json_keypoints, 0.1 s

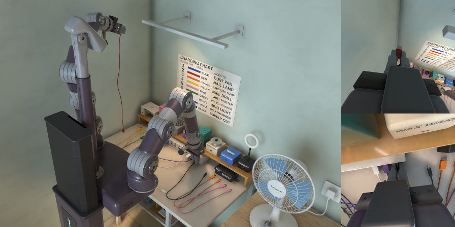R 501 -133 32, 23 -1 -97, -1 -100 1, 9. L 376 319 675, 87 28 -42, 26 -96 -10, 15. Base. Camera -642 -956 1154, 64 57 -51, 69 -73 4
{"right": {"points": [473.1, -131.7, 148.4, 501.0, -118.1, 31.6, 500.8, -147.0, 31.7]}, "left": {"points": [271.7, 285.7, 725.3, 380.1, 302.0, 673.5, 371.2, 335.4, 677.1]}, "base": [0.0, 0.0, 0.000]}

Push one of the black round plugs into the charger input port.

{"right": {"points": [481.4, -132.4, 147.8, 510.7, -123.2, 31.4, 510.5, -143.2, 31.5]}, "left": {"points": [273.2, 285.3, 725.1, 379.7, 308.8, 673.9, 374.6, 328.0, 676.0]}}
